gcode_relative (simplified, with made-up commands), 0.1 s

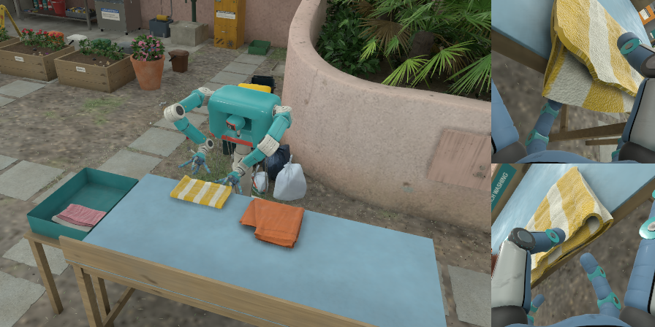R 458 -118 849, 94 12 -31, -31 -2 -95, 26, tips 0 -20 123, 92 0 112, 0 20 123, -97 0 108. L 474 102 797, 94 -12 -32, 31 -4 95, 66, tips 0 60 123, 98 0 106, 0 -20 123, -95 0 109. Base. Camera 2036 845 2095, -78 -31 -54, -40 91 5

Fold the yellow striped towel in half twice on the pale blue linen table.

T2 G91 G1 X0.1 Y0.0 Z1.6 A0.0 B0.0 C0.0 S65.6
